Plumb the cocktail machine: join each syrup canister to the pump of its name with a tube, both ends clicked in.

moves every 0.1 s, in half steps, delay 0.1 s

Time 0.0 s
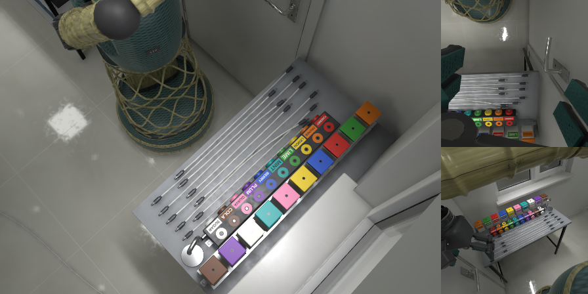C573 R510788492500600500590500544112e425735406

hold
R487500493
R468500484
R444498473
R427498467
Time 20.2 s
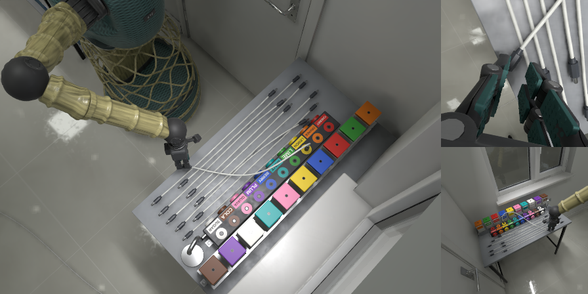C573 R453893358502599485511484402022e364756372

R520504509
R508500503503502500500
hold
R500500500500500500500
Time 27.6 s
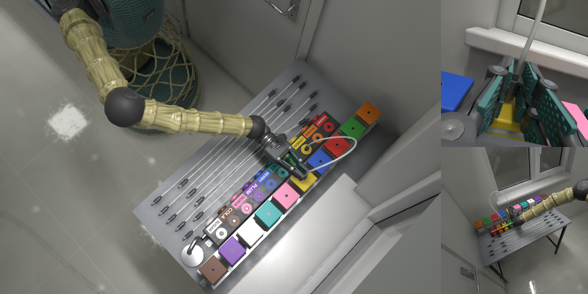C573 R558864340570502429429501430014e419795369

R501542499504500507500
R501536499
R501532499
R500516500504500504500
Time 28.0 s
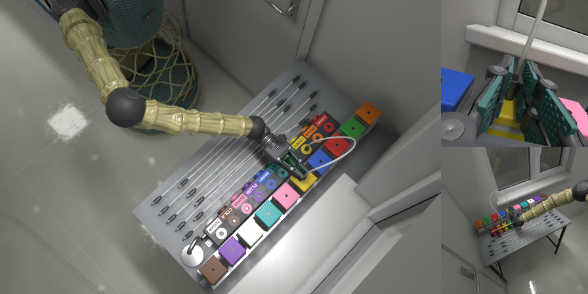C573 R558865340570502429429500430014e419796369

R500500500501500501500e497488503
R499496501e497488503
Re499494501
hold
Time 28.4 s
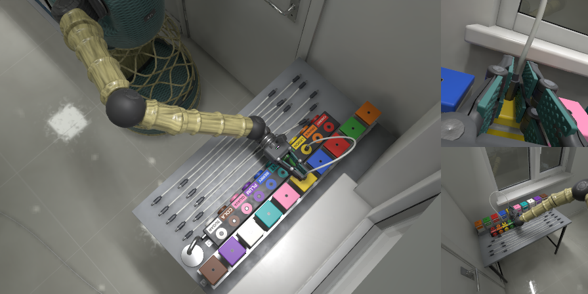C573 R558865340570502429429500430014e419794370

hold
R499496501500500500510
R499496501500500500508
hold
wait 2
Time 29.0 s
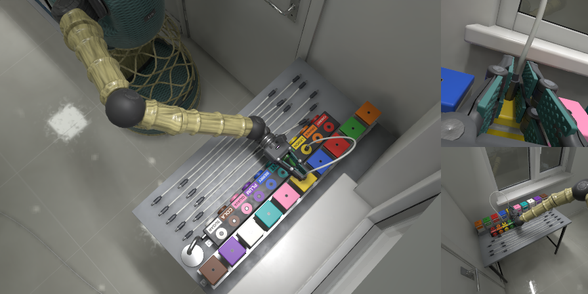C573 R558865340570502429429500430018e419794370

hold
hold
R500502503
R496500507
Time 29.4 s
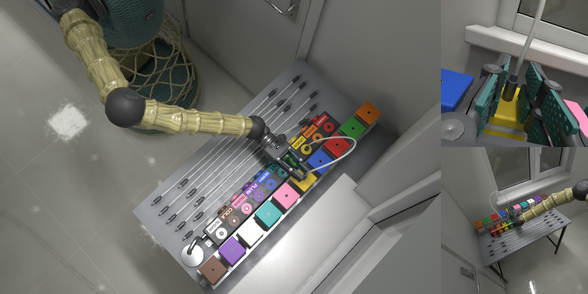C573 R558864340570502429429500430022e419794370

R482498519
R465498536
R443498556e472476494
R432498570503498500500e465470492
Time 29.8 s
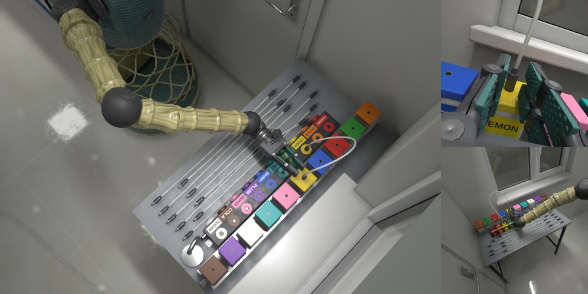C573 R550864347570502429429500430022e415791369

R440496570516492502500e454468489
R456496561531488507500
R466498557542484512500
R473502561548482515500
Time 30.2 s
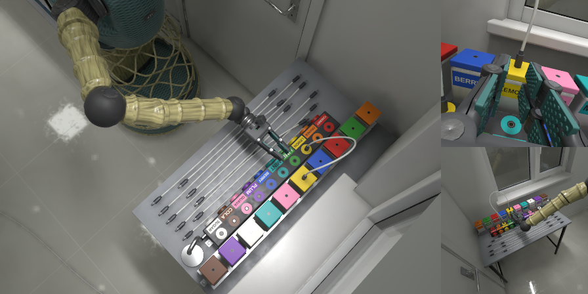C573 R540864361575519437434511425022e403784366

R478502567550482518500
R483506569550484524500
R488506572550488527500e484432529
R491508572547494530500e509416550
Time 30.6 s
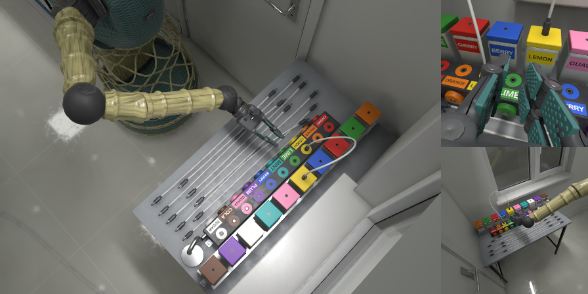C573 R535865375575550457439528426022e394774367

R494508566542500532500e533402573
R496508556536504529500e544404585
R497506552532510528500e553412591
R499508551527516529500e558428588
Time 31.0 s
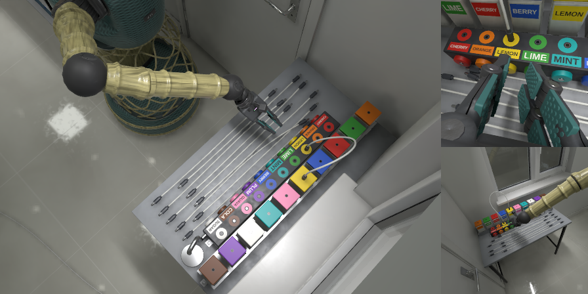C573 R534867388561574472431533436022e402755383

R499508551526522528500e553458565
R501512557526528528500e548490540
R500516561525536529500e550508527
R501520565523544528500
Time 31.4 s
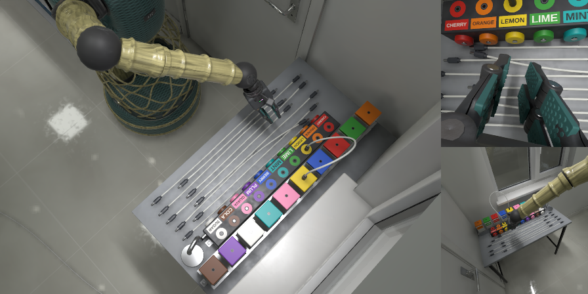C573 R534870399540589477414528458022e413750394

R501522568521548525500
R502522567518550519500
R504524562518550516500
R505528561517552512500
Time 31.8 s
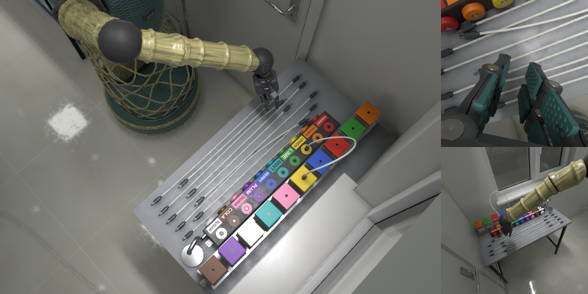C573 R534875414518596480402518496022e426753401

R507532557515552510500
R507536557515552508500
R506542553515554505500
R504548543516554502500
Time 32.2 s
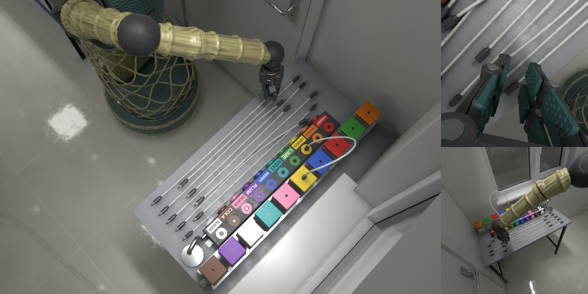C573 R536883426506599487407510536022e436757408

R503554535516554499500
R504552524514546498500
R503542511511538497500
R498526504507524499500
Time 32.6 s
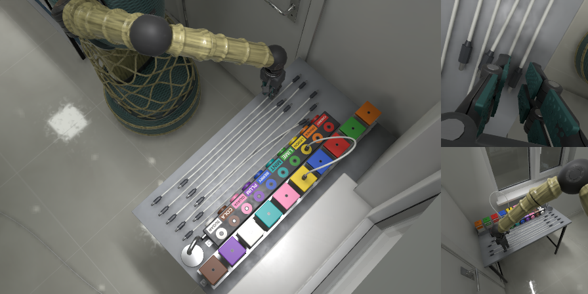C573 R536893431504600495426506567022e442762409

hold
hold
hold
hold
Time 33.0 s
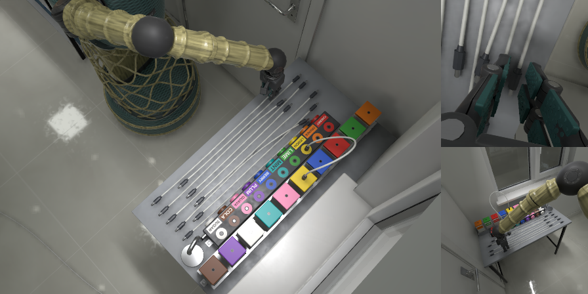C573 R536895431504600496428505570022e442762409

hold
hold
R501500501
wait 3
R496520504
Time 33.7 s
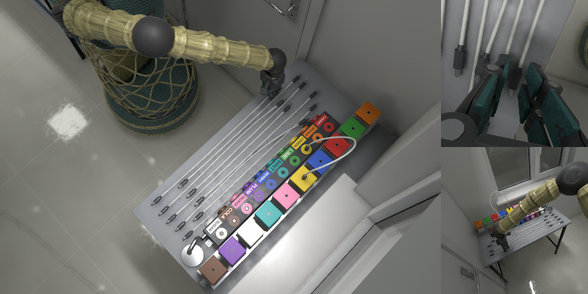C573 R536895431504600496428505570022e442763409

R491540508500502497500
R493544507
R499534501500502500500
R499524499
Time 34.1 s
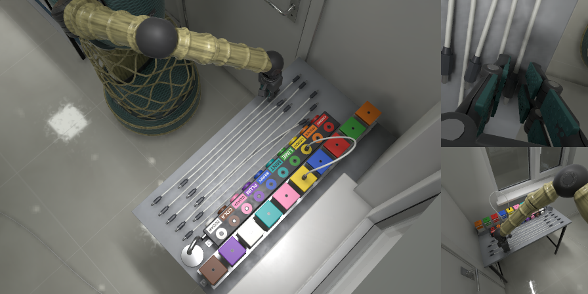C573 R535903432504600496429506570022e445766410

R500514500
R500504500
hold
R500500500500500500478
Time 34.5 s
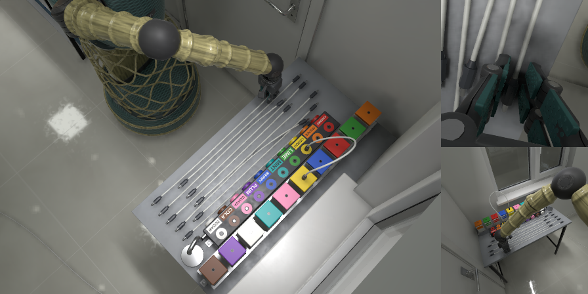C573 R535905432504600496429506571022e446767410

hold
hold
hold
hold
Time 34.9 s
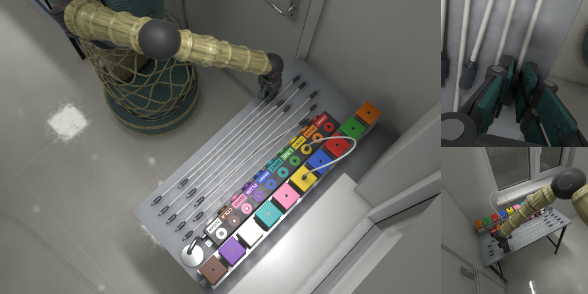C573 R535905432504600496429505571014e446767410

hold
R500484500
R499468496500496500500
R497454489493484501500
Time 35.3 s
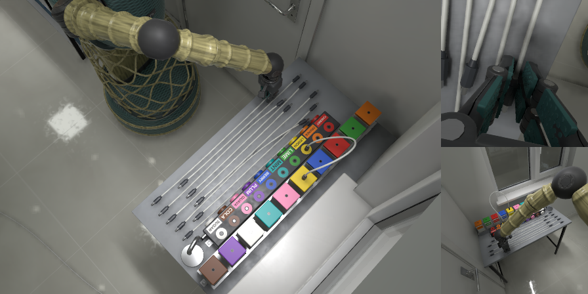C573 R535901432504600496429506570014e445765409

R496450479486470502500
R497450470483460502500
R495452463480454502500
R494460456479450501500
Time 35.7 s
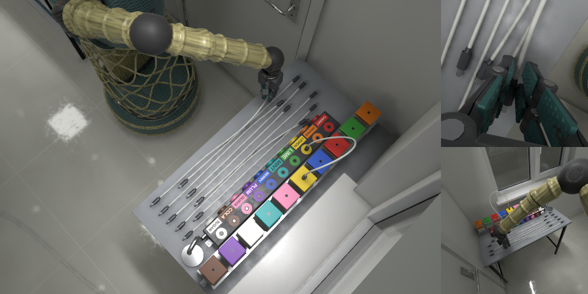C573 R534891426505599486412511547014e440759410

R494464453477450499500
R494472450477452497500e473466506
R494474445478452494500
R496478443479452492500
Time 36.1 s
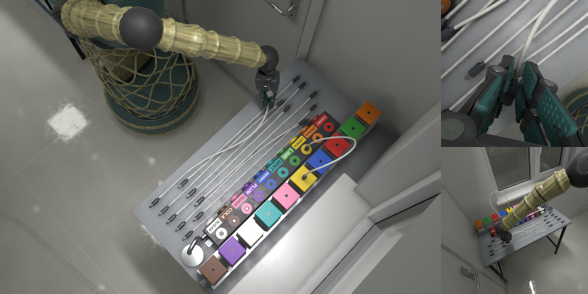C573 R533884414515595473402518509014e434752410

R496480443478452491500
R496486443476452487500
R499486443476454484500
R497488445476456484500
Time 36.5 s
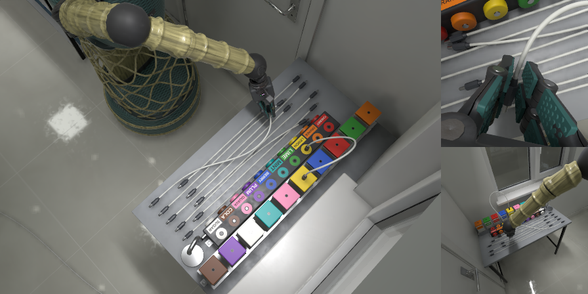C573 R533881402534588466407525471014e427747409

R499488446476460484500e484474518
R499492452478466482500e478492488
R500494459478472482500e458524430
R500496459479476481500
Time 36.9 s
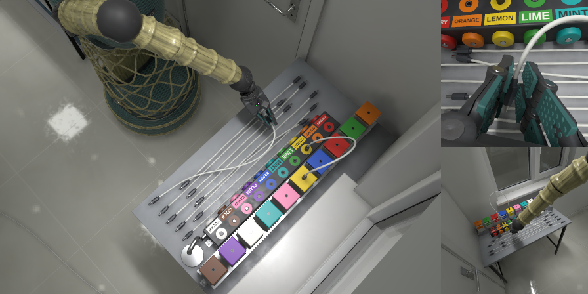C573 R532879392553577464422528444014e421746405

R501494452475478477500
R504492452470480474500
R506492448465484469500e445594390
R504494441460492466500e456600401
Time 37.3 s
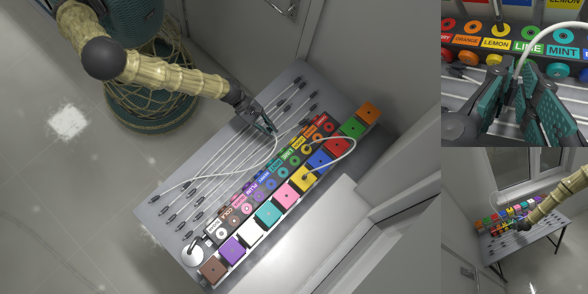C573 R533878380572554457437526427014e409760383

R503496436456500468500
R507496438453506470500
R512496442451512475500
R513498441450518479500
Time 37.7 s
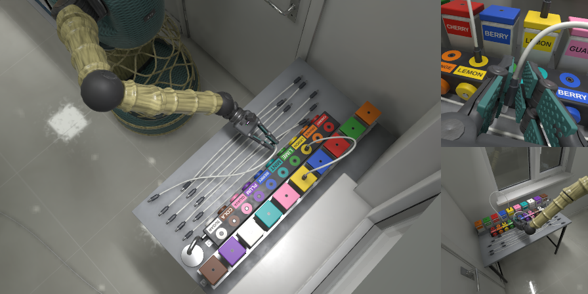C573 R534877368578526443438515423014e410776373

R516502441454520483500e570546516
R523504445462518489500e569542520
R533502450475514494500e550532516
R541500450487508498500e534526509
